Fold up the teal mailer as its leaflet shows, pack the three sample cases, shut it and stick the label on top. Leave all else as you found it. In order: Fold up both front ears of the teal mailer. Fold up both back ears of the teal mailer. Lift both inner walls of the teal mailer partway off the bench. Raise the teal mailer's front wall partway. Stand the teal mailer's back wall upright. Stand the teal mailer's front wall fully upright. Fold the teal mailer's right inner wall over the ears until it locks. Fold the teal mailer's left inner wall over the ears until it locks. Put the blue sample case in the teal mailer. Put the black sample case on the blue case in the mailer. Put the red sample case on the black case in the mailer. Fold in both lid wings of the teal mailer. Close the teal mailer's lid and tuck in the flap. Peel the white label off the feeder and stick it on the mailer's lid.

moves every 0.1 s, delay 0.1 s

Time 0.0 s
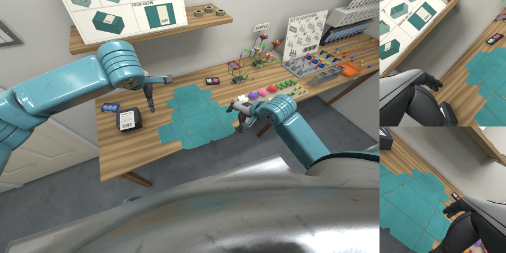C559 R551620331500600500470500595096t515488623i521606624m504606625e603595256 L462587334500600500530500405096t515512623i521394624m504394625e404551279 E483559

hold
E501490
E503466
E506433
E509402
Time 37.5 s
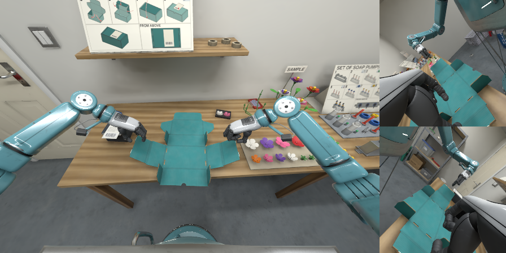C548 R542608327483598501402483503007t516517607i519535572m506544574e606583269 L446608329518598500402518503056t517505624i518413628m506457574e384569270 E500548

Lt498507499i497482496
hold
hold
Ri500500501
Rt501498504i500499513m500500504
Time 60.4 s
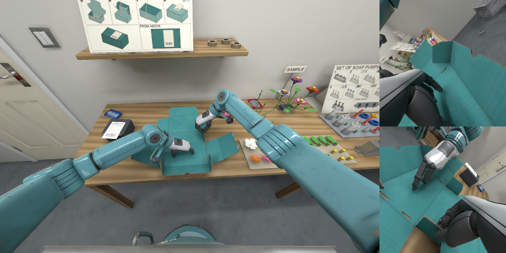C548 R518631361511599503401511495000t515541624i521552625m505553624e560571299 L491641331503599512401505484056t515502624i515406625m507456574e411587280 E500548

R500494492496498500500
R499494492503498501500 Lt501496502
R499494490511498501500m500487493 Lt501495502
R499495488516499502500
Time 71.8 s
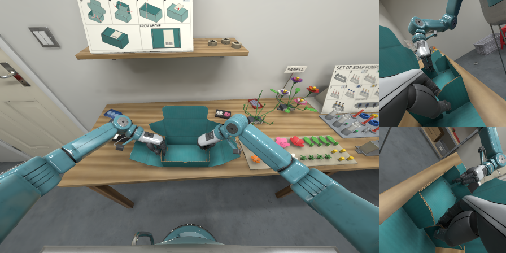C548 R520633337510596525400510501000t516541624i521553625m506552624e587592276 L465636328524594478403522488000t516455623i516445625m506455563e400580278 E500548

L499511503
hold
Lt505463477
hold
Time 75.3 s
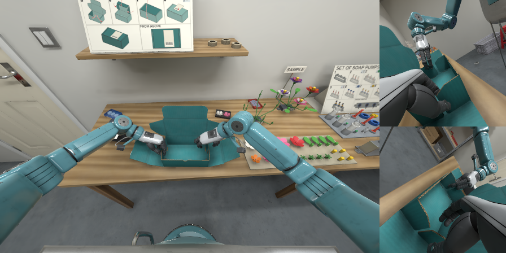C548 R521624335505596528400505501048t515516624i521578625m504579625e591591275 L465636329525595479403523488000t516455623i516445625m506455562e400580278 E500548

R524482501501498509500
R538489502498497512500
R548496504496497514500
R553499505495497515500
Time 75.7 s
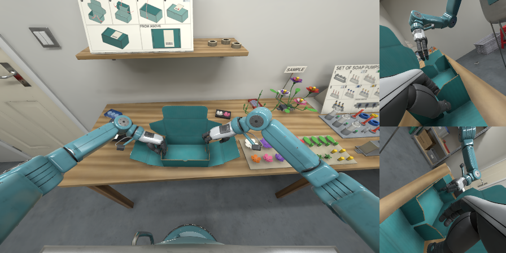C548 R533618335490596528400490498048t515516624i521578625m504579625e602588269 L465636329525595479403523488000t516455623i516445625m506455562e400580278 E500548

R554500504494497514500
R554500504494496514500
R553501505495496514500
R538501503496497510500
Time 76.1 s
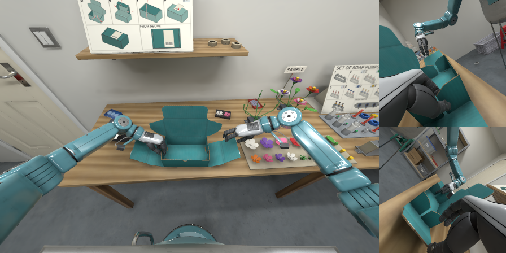C548 R554617337469593519405469495048t515516624i521578625m504579625e609585264 L465636329525595479403523488000t516455623i516445625m506455562e400580278 E500548

R517501502498499505500
hold
hold
R499501501
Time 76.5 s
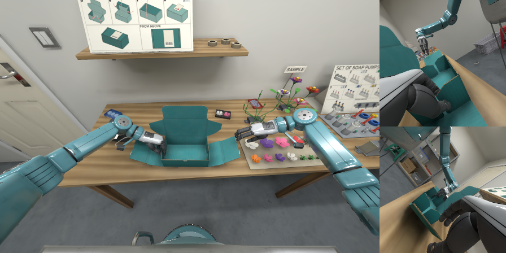C548 R561617337462591517408462494048t515516624i521578625m504579625e609585265 L465636329525595479403523488000t516455623i516445625m506455562e400580278 E500548

R504502501499500500500
R517506502500499505500
R524512503500498508500
R515520503500498507500
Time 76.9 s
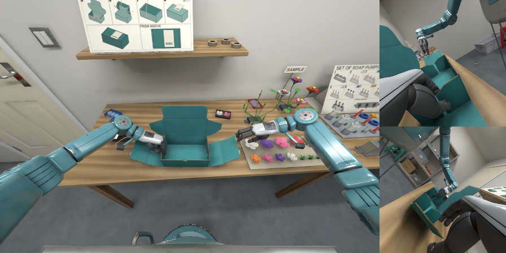C548 R566618337458589516409458493048t515516624i521578625m504579625e609585265 L466636329525595479403523488000t516455623i516445625m506455562e400580278 E500548

R503525502500499505500
R496528501500500504500
R494524501499500503500
R487511502
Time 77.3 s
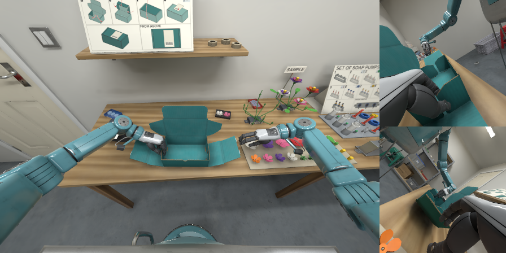C548 R567628337450585516413451492048t515516624i521578625m504579625e604588268 L465636329525595479403523488000t516455623i516445625m506455562e400580278 E500548

R479497502
R475490502500499502500
R473487502500499504500m500501501
R473486502500499506500
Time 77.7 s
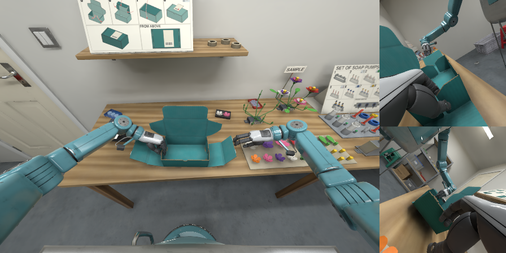C548 R559626338448584515415448491047t515516624i521578625m504578625e602590267 L465636329525595479403523488000t516455623i516444625m506455562e400580278 E500548

R472486502500499506500
R471487502500499507500
R469490502500498509500
R467493502500498510500
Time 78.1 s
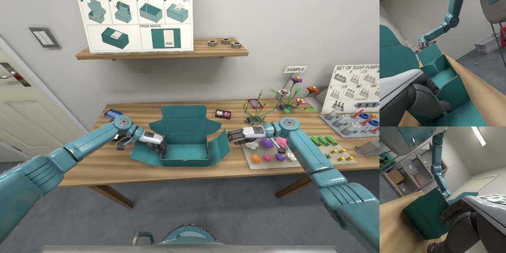C548 R547620338440578514420441490048t515515624i521578625m504578626e597593268 L465636329525595479403523488000t516455623i516444625m506455562e400580278 E500548

R466497502500498509500
R466500502500499507500
R466503502500499505500
R467506501e486505503
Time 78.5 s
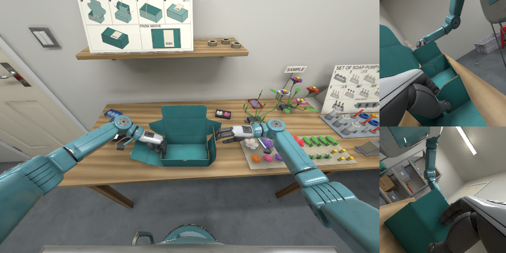C548 R532619338430571513428431488048t515515624i521578625m504578626e589596269 L465636329525595479403523488000t516455623i516444625m506455562e400580278 E500548

R472508501
R484505501
R494503501
hold
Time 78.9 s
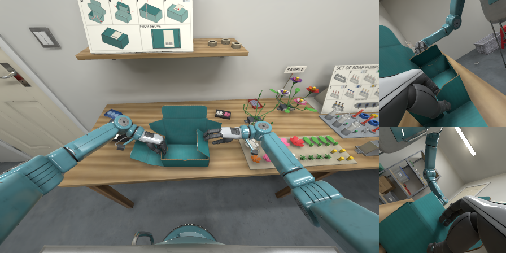C548 R523621338429570512429431488047t515515624i521577625m504578626e586597270 L465636329525595479403523488000t516455623i516444625m506455562e400580278 E500548

Ri501502501
hold
R495503502i501503501
R489505503500500498500
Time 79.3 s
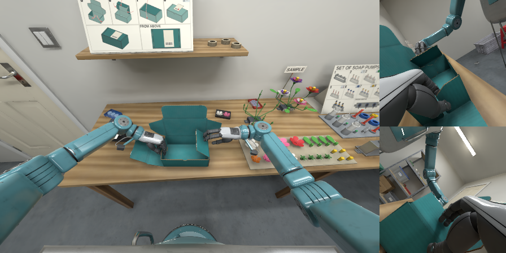C548 R523621338429570513429430488047t515515624i521577626m504578626e586597270 L465636329525595479403523488000t516455623i516444625m506455562e400580278 E500548

R486506502499501495500i500503500
R487506501499502492500
R489507501500502491500
R490508501500502491500
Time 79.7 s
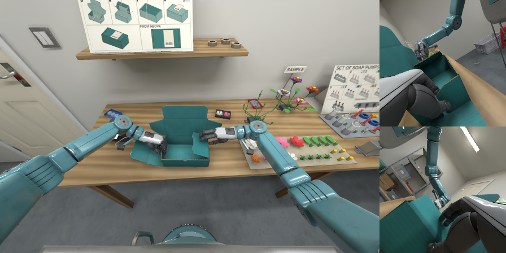C548 R518623338435575513424436489049t515515624i521580626m504578626e585597271 L465636329525595479403523488000t516455623i516444625m506454562e400580278 E500548

R492508499501502489500
R494509496503502487500
R495508497504502486500t501504500i500498500m500499500
R494506499503503486500t501508499i500495499m500497499
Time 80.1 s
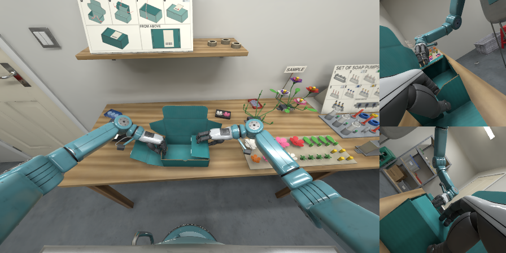C548 R516626337451585518413452490052t514512624i521580626m504578626e587597269 L465636329525595479403523488000t516455623i516444625m506455562e400580278 E500548

R494505502501503485500
R494507502500503485500
R494508502500503485500
R495510502500503487500t501507500
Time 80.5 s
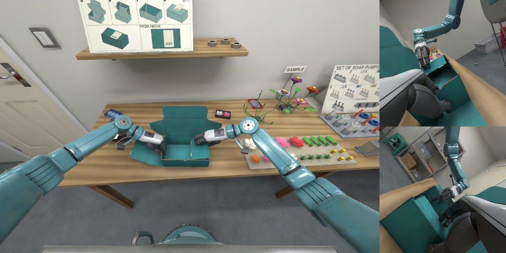C548 R516628338469593521405470493047t514514624i521577625m504576625e588595272 L465636329525595479403523488000t516455623i516444625m506455562e400580278 E500548

R495512502500503489500
R496513501499502490500t501506500i500500501
R496512501499502491500t501504500i500501501m500501500
R497512501500502492500t501503500i500502500
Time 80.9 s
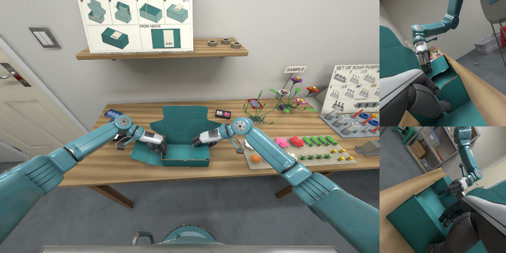C548 R515632338485596522401486497047t514514624i521577625m504576625e587594274 L465636329525595479403523488000t516455623i516444625m506455562e400580278 E500548

R497509501500501495500i500501500
Rt501503500i500501500
Rt501505500i500499500
Rt501510499i500496500m500499500
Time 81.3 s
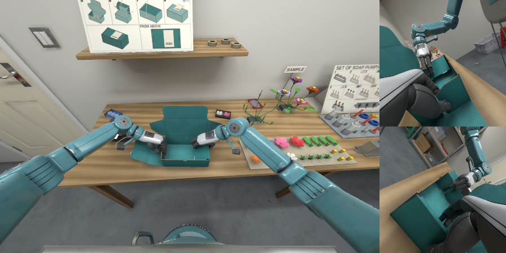C548 R515634338491597523400492498050t514513624i521579625m504577625e586594275 L465636329525595479403523488000t516455623i516444625m506454562e400580278 E500548

Rt501512499i500494500m500498500
R500502501t501518498i500491499m500496500
R501502501t501519497m500496499
R502503500t502521496i500490498m500495499
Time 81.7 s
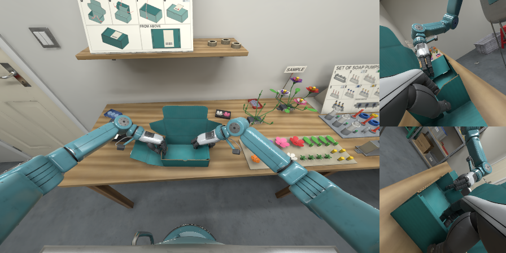C548 R515634338492597523400492498043t514516624i521575625m504574625e586594275 L465636329525595479403523488000t516455623i516444625m506455562e400580278 E500548

R502503500t502521496i500491498m500495499
R501502500t502521496i499491498m500495499
R501501500t502521496i499491499m500495500
R501501500t502520496i500491499m500496500
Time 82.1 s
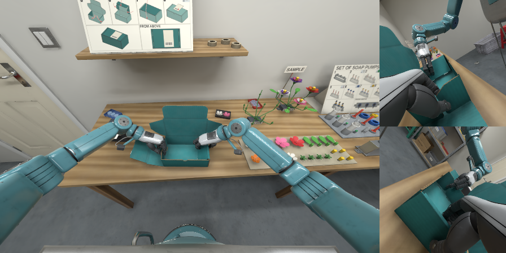C548 R517635338492597523400492498029t514524623i521568624m504568623e587594274 L465636329525595479403523488000t516455623i516444625m506455562e400580278 E500548

R501502500t503521494i500491498m500496499
R500502500t503522494i500490497m500495499
R500501500t503521493i500490497m500495499
R501501501t503521493i499489497m500495499
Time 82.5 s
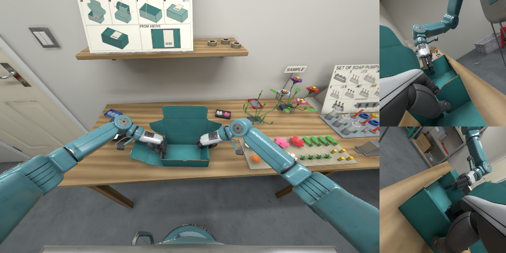C548 R519635338492597523400492498018t514530623i521563624m504563623e588594274 L465636329525595479403523488000t516455623i516444625m506455562e400580278 E500548

R502502501t503522493i499487497m500494499
R503502501t503523492i499486496m500493498
R504502501t503525492i500484495m500492498
R505503501t503526491i500483494m501491497
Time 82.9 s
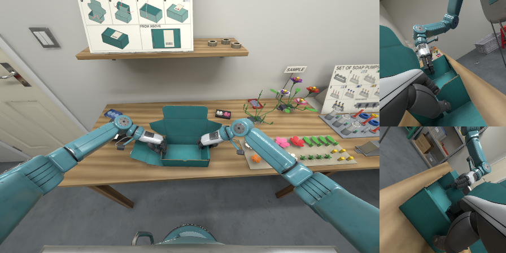C548 R519635338491597523400491498016t514532623i521563624m504563624e589593273 L465636329525595479403523488000t516455623i516444625m506455562e400580278 E500548

Rt503526490i499482493m501490496
hold
Rt503527488i499480492m500488495
R503503501
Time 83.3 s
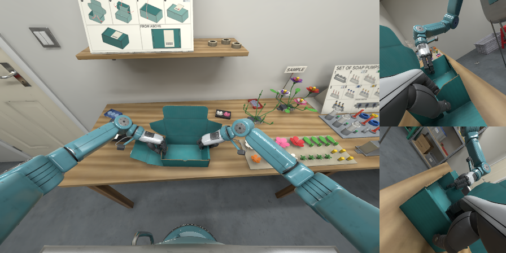C548 R520635338491597523400491498016t514533623i520564625m504563624e589594273 L466636329525595479403523488000t516455623i516444625m506454562e400580278 E500548

Rt504528488i500479492m500487495
Rt504529487i499478491
hold
Rt504530486m501487494 L499510499499499501500t505466480i508536478
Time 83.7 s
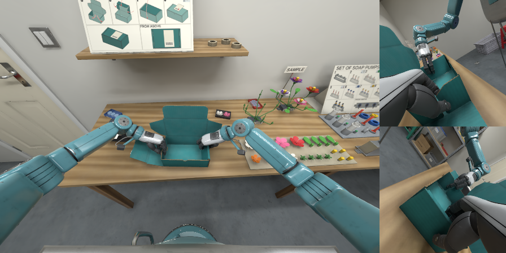C548 R520635338491597523400491498015t514533623i521564625m503563624e589594273 L466636329525595479403523488000t516455623i516444625m506454562e400580278 E500548

Rt503524490i499483494m501489495 L499510498504499501500t504472485i506530484m501500500
R503504501500501500500t502517494i500487496m501491496 L499509497509500501500t502479490i504523489
R504508502506500502500t501513496i500490497m501493497 L499509497507500501500t502484493i504519492
R504512504512499505500t501510497i500492498m501494498 Lt502487495i503516494
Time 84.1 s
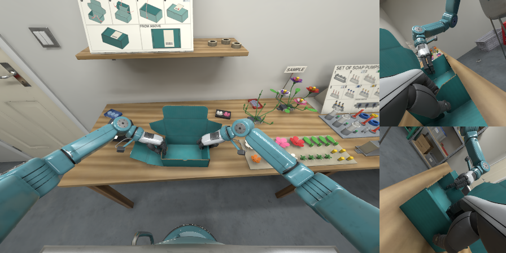C548 R520635338490597524401490498015t514533623i521564625m504563624e590594272 L466637329525596488403524490000t516455623i517443626m507454562e398581275 E500548

R505515504513498507500t500508498i500494499 Lt501490496i500515494
R506517505511498507500t500506498i500495499m500495498 Lt500493497i497514494
R506517505509498506500t500506499 L499507498t501493498i500513495
R506516505507497506500t500505499i500494499 Lt502494498i501512496
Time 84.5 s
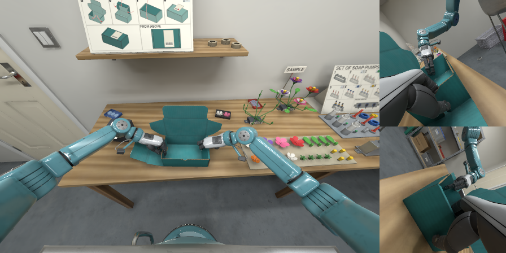C548 R520638339478589540402480492019t514531623i521566625m504564624e592598265 L466637329525596489404524489000t515455623i516443626m507454562e398581275 E500548

R505514504504498504500t500505499 Li501511496
R505513503t500505499i500494499m500494499
R504513502500500499500 Lt502494498i501510497
R504513502t501504499
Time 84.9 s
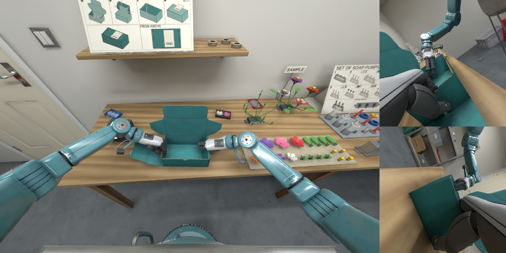C548 R520640340472585544404475488021t514530624i522568626m504566625e591599264 L466637329525596489404524490000t515456624i516443626m507454562e398581275 E500548

R504512501
R505513501m501493498
Lt502494498
R505512501t502507499i499492498m501495499
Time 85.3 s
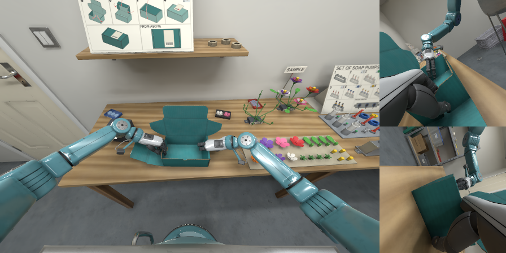C548 R520641341472585544404474488023t513530624i522568626m504566625e591599264 L466637329525596489404524490000t515456624i516443626m507454562e398581275 E500548

hold
hold
R504507500497501496500
R503502500495502494500
R502497499493503492500
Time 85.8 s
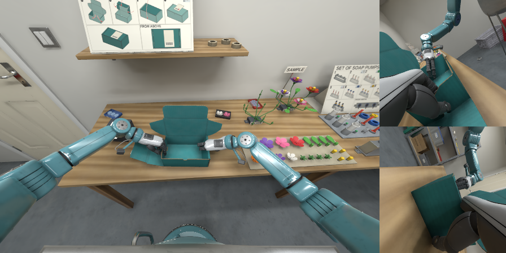C548 R520641340476588542403478490023t513530624i521569626m504567626e591598265 L466637329525596489404524490000t515456624i516443626m507454562e398581275 E500548

R503494499494503493500
R503494500496502495500
hold
hold
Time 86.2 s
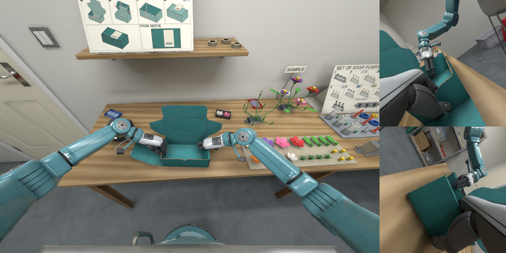C548 R520639339483591537401484494022t514530624i521568626m504566626e591596267 L466637329525596489404524490000t515456624i516443626m507454562e397581275 E500548

R503501501500501500500
hold
hold
R502501500t502516495i499487496m500492497
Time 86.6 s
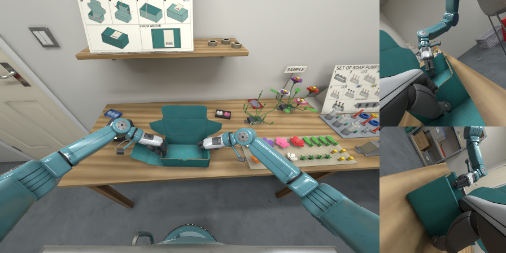C548 R520639339483591537402484495022t514530624i521568626m504566626e591597267 L466637329525596489404524490000t515456624i516443626m507454562e397581275 E500548

R501502499500501500500t503530488i499478492m500487495
Rt505539481i499472489m500484494
R500501500499501500500
Rt506535481
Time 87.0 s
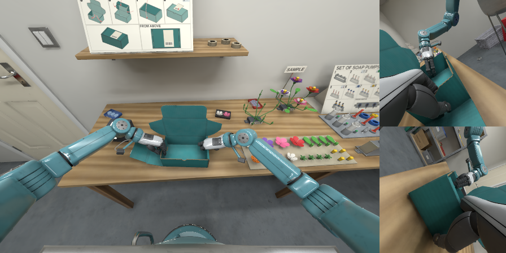C548 R520639339484591537401484496003t514539622i522557623m504558623e591597266 L465637329525596489403524490000t515456624i516443626m507454562e397581275 E500548

R497499500500500500500t505531484m501490496
Rm501489495
Rt505530483
Rt505531483
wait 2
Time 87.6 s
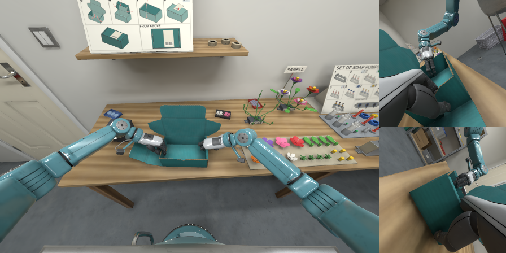C548 R520639339484591538401484496003t515539622i522557623m505558624e591597266 L465637329525596489404524490000t515456624i516443626m507454562e397581275 E500548

R499503500503498503500t503525488i498486494m500491496
R500505501505497506500t502518492i498490497m499493497
R500506501506497507500t501511496i499494499m499495498
R499505502506497506500t501508497i499496499m500496498
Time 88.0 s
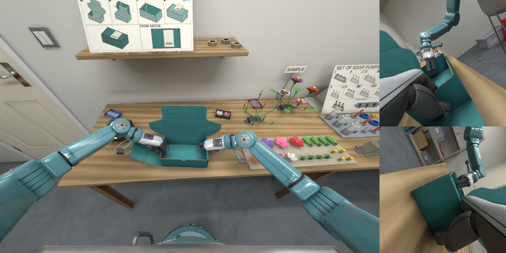C548 R520641339478588542403479493004t515538622i521557624m504558624e592598264 L465637329525596489404524490000t515456624i516443626m507454562e397581275 E500548

R500504501504498504500t500506498i500499499
R501506501t499506498i500501500m500498499
R501508500t498505498i500502500m500499499
R501509500t498504499i500502501
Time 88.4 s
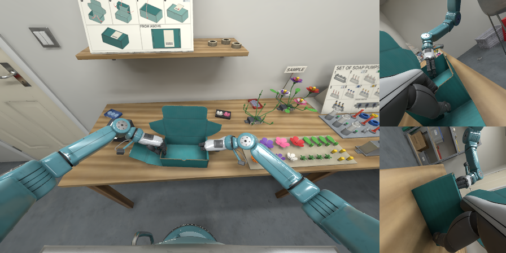C548 R520641340475586544403476492007t515536623i521559624m504557623e592599264 L465637329525596489404524490000t515456624i516443626m507454562e397581275 E500548

R501511500501498501500t498504499
R501512500t498503499m500499500
Rt501504499i500497499m500501501
hold
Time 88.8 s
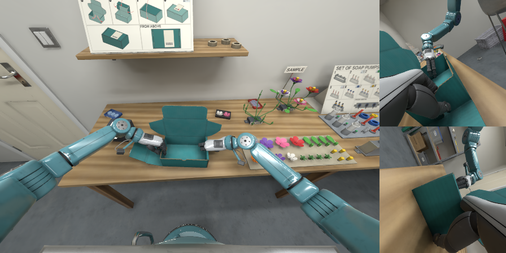C548 R520641340474586543403475491009t514534623i521560625m505557623e591599264 L465637329525596489404524489000t515456624i516443626m507454562e398581275 E500548

hold
hold
L500506500495503503500
L501506501492504505500
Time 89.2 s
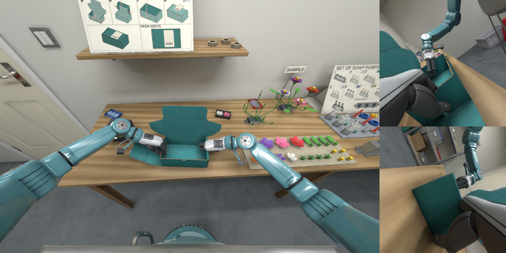C548 R520641340474586543403475491009t514534623i521558624m505558624e591599264 L465637329524596487403523490000t514456624i516443626m507454562e399581276 E500548

L501507501493503505500
L500507501t504494498
hold
hold
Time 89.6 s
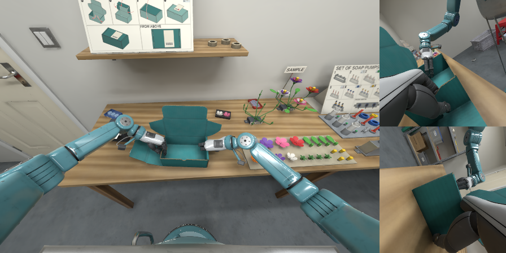C548 R520641340474586543403475491009t514534623i521558624m505558624e591599264 L466637330521596482402519492000t514456624i516443626m507454561e401580279 E500548

L500501502500500500500
hold
hold
hold
